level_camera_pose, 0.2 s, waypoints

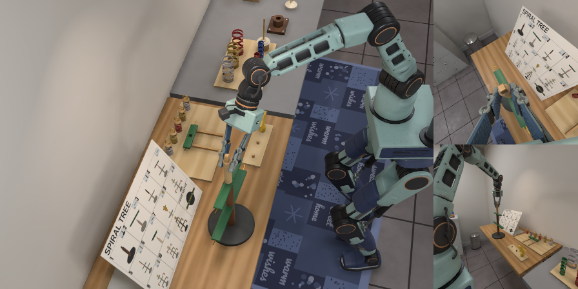R -32 1272 891, -30 85 -43, -82 0 57, 22. Base. Camera 2435, -4 80 60, 100 5 0
R492818473470585457418500557022 B500500500

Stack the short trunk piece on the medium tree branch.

R492820473470585457418500557001
